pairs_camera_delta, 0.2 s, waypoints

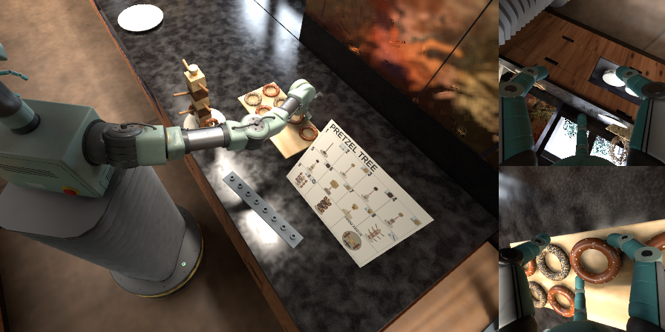R 209 -247 1234, 7 9 99, -18 98 -7, 94, tips 0 -61 147, 47 22 147, -47 22 147. L -1022 -331 1214, 68 27 69, -73 10 68, 112, tips 0 64 147, 56 -32 147, -56 -32 147. Base. Camera 1888, 1 -50 -87

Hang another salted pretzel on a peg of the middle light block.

R: position x=+0 y=-6 z=-12 rotation rx=-0.2 ry=-0.1 rz=+0.4 grip=-15 thumb thumb_x=+0 thumb_y=+0 thumb_z=+0 index index_x=-18 index_y=-4 index_z=-2 middle middle_x=+17 middle_y=-3 middle_z=-2 | L: position x=-1 y=+0 z=+0 grip=-1 thumb thumb_x=+0 thumb_y=+0 thumb_z=+0 index index_x=+0 index_y=+0 index_z=+0 middle middle_x=+0 middle_y=+0 middle_z=+0 | base forward=+0 left=+0 turn_left=+0.1
